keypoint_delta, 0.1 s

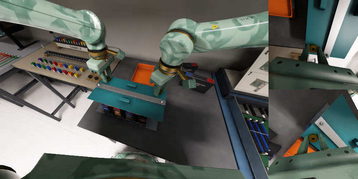R 111 316 232, 0 100 0, -77 0 -64, 33. L -132 316 310, -1 100 0, -39 0 -92, 27. Base. Head 4 53. Camera 454, 0 80 60, 100 0 0

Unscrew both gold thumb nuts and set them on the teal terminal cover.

R501500501504500503494500495 L500503500494499486506499513 B500500500
